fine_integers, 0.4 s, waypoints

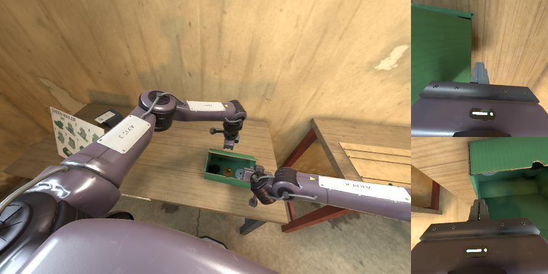R 504 -76 128, 74 9 -67, -11 99 1, 2. L 617 70 103, 20 3 -98, 97 12 20, 0. Base. Head 20 48. Camera 131 26 709, 63 23 -75, 34 -94 0
50427,-7603,12762,-1235,23049,674,198,61673,6989,10298,19854,22513,2282,0,0,0,0,3480,8374

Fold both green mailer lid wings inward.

49217,-7751,13832,-1155,23031,669,2598,61220,6996,7773,19787,22503,2313,38,2,-20,-2,3472,8375
